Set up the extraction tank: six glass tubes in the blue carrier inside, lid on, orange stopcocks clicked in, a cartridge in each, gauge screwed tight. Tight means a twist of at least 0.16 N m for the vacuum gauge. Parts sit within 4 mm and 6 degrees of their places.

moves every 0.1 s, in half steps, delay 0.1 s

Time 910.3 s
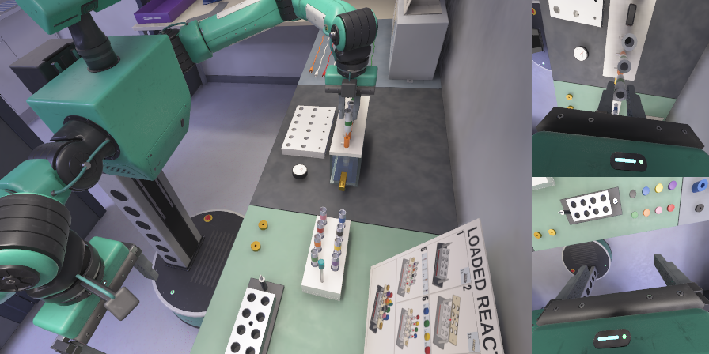C547 R433609287500600500472501404110e349590268 L534625408500600500596500471021e506579498

L499516506
L499518506
L499516503
L498514501
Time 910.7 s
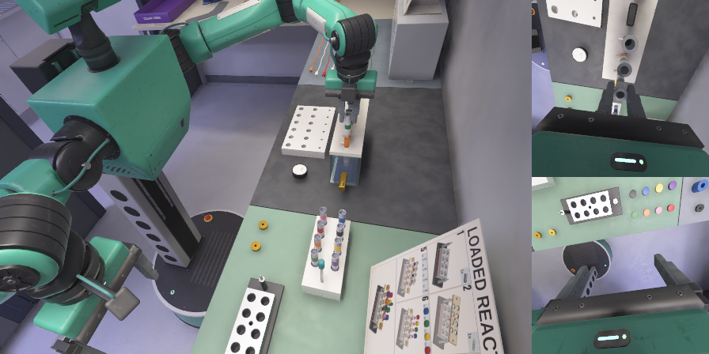C547 R433609287500600500472501404110e349590268 L534628409500600500596500471021e506581498

L498514501
L498514504
L498512504
L499506503
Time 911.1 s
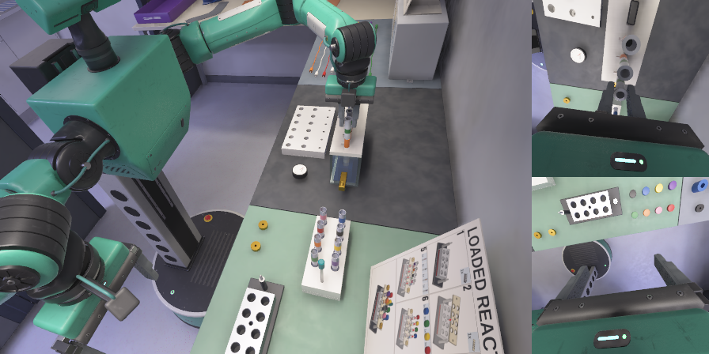C547 R433609287500600500472501404110e349590268 L534631409500600500596500471021e507582498

hold
hold
L499504503
L499502503498500501515
L499502503498500501510
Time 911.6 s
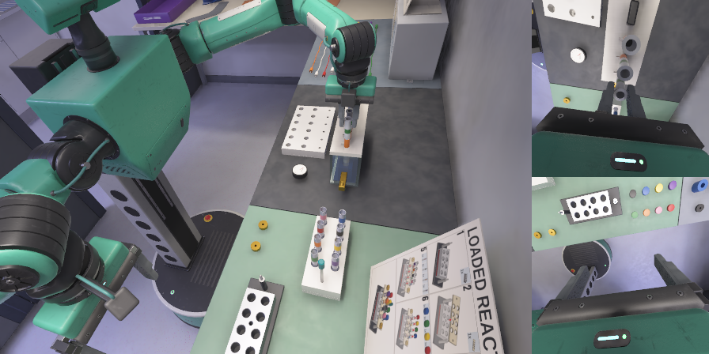C547 R433609287500600500472501404110e349589268 L534631409500600500596500471021e507582498

hold
L497496502
L497494502
L497482502
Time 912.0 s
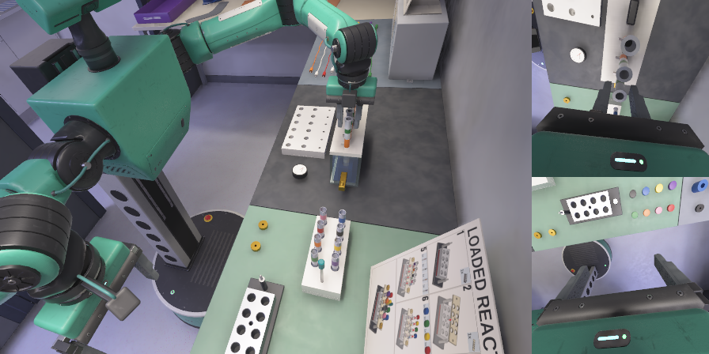C547 R433609287500600500472501404110e349590268 L534632409499600499596500471031e507583499

L497466502
L495442503
L489428505
L471444510500496500500
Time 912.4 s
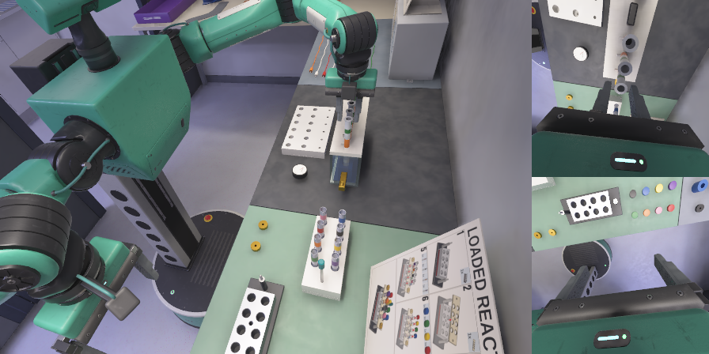C547 R433609287500600500472501404110e349590268 L533624409500600499596500471031e506580498

L454476514500492500535
L437514517500488500500
L427544520500486500500
L424558519500482500500
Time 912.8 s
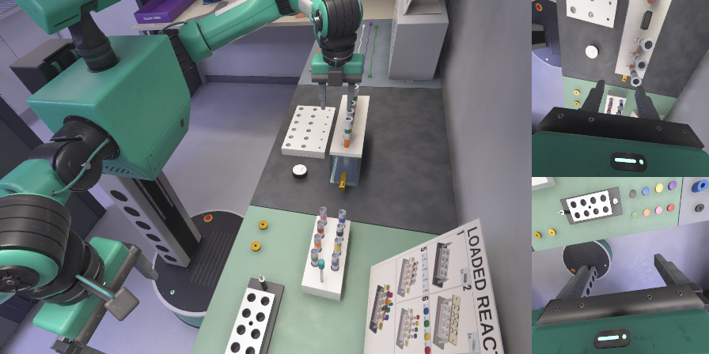C547 R433609287500600501472501404110e349590268 L524619411500600499597500476063e505577502

L424562519500482500500e498518526
L426566518500482500500
L434572517500484500500
L449582514501488502500
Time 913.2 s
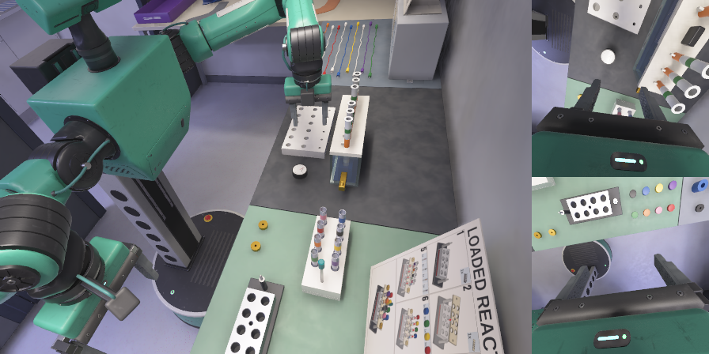C547 R433609287500600501472501404110e349590268 L507633415501600499599499490066e504581509

L466590510499490503500
L482594505
L492596503e506546494
L497594502
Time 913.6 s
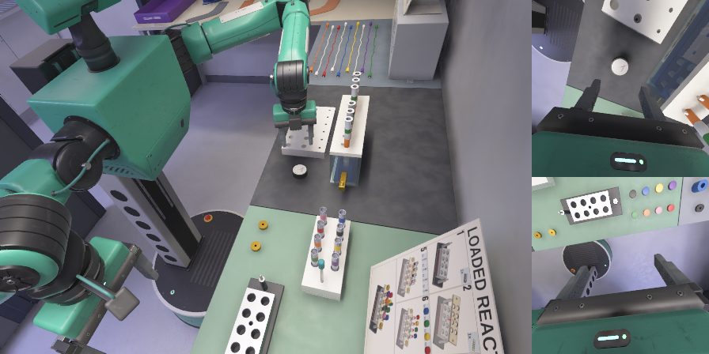C547 R433609287500600500472501404110e349589268 L499653416500600499600500497066e505591510

L499588503
L499566503
L499540503
L498518501
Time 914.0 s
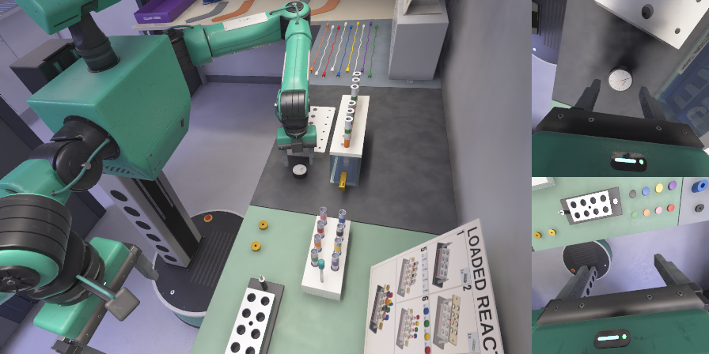C547 R433609287500600500472501404110e349590268 L499672416499600500600501497066e506600509

hold
hold
L498498504
hold
L499508503
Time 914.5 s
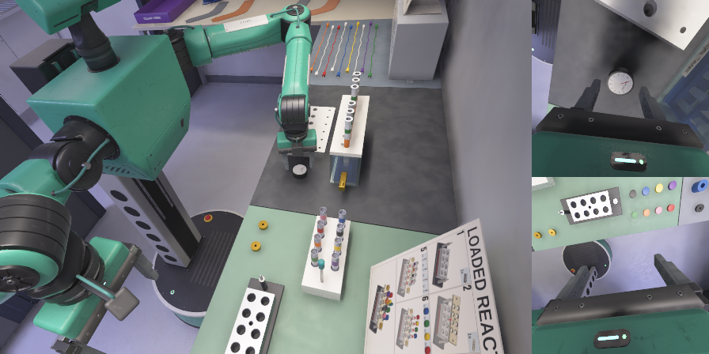C547 R433609287500600500472501404110e349590268 L499674416500600499600500497066e506602509

L499518503
L498526504
L498528504
L498524501
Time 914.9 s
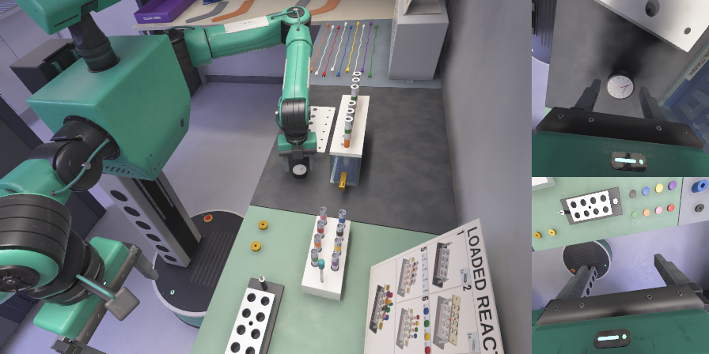C547 R433609287500600500472501404110e349589268 L499678417500600499600500497066e506604508

L498516501501500497460
L499508503501500497460
L499502503500500500460
L499500503500500500490
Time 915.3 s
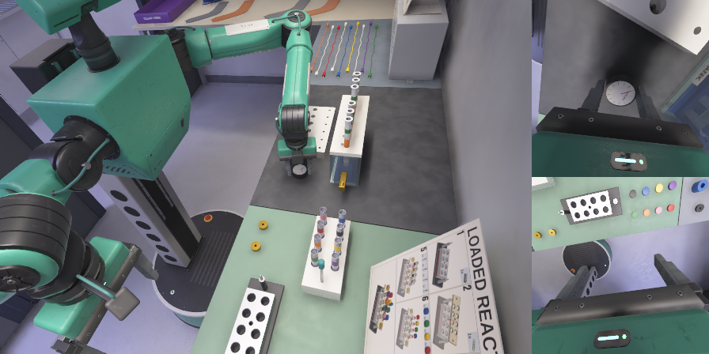C547 R433609287500600500472501404110e349589268 L499682417501600500600499497049e506606508

L499496503500500500490
L499482503500500500490
L498462501e501478502
L498432501e501460502
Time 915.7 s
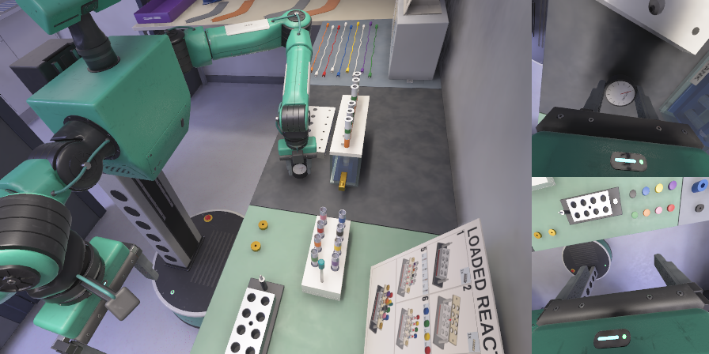C547 R433609287500600500472501404110e349589268 L499680417500600500600500497048e506604508

L500406500500496500500e499450503
L507400496500480500500e499450503
L516408487500462500500e501454490
L525426479500448500500e503466479
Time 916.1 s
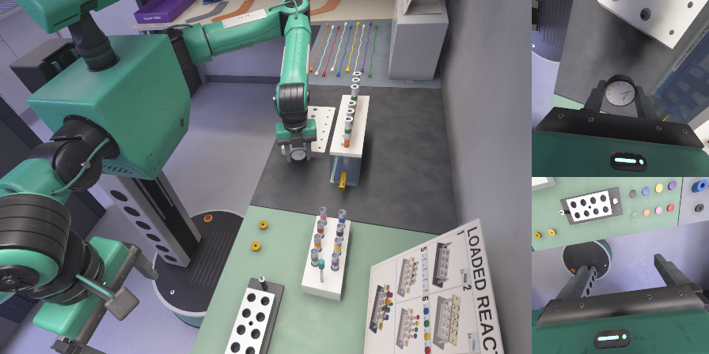C547 R433609287500600500472501404110e349590268 L500663416501600499600499504048e506595509

L530444473500438500500e504472473
L533458471500434500500e505478471
L535466470500434500500e505482463
L537474469500434500500e505486463
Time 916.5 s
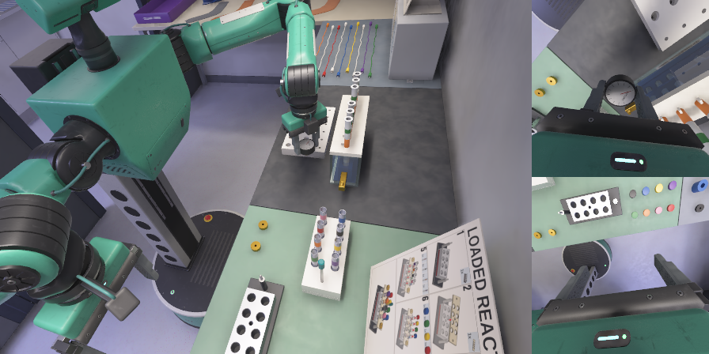C547 R433609287500600500472501404110e349589268 L507650410500600500588500548048e507588503

L537478469499434498500e504488466
L537476469499434498500e504488462
L537476466500434500500e502486460
L541478464500434500500
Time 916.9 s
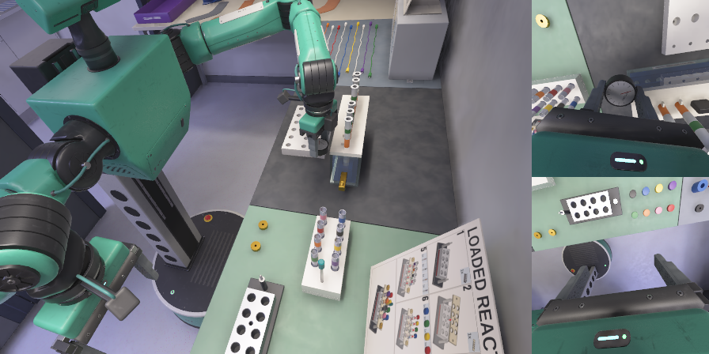C547 R433609287500600500472500404110e349589268 L515644402500600500553500585048e507585496

L542482462499436498500
L541500464499440498500
L538524467499446498500
L525558479499466498500
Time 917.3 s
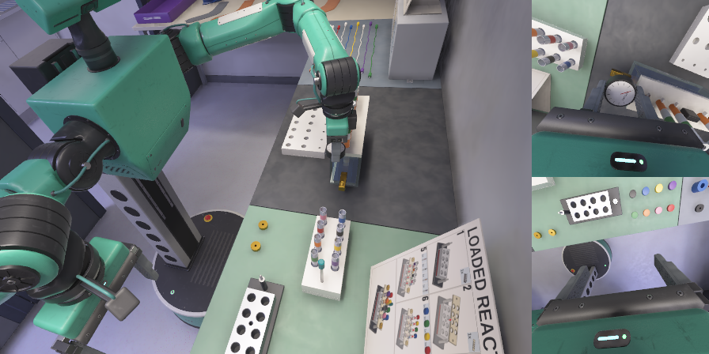C547 R433609287500600500472500404110e349589268 L525642393500600500506500600048e508583486

L509582492500488500500
L503572501
L499546503
L498520504
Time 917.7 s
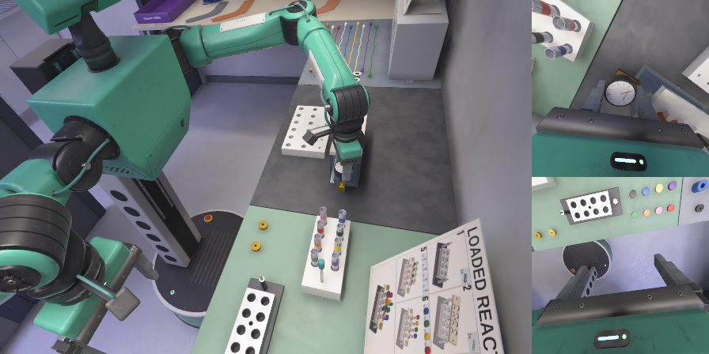C547 R433609287500600500472501404110e349589268 L528657390499600500491500600048e509591481

hold
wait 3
L498498504
hold
hold
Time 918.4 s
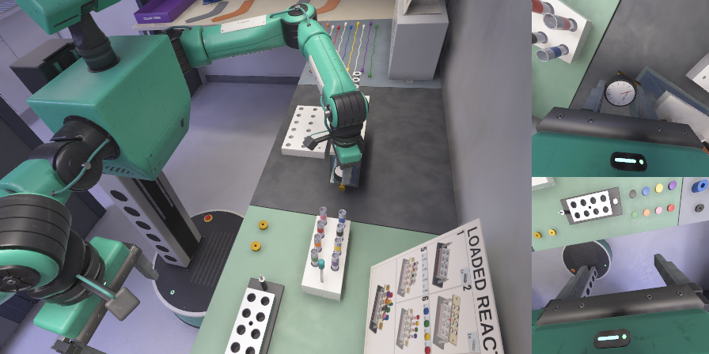C547 R433609287500600500472501404110e349589268 L528660390500600500491500600048e509592481

L499506503
L499514503
L497514502
L497512502
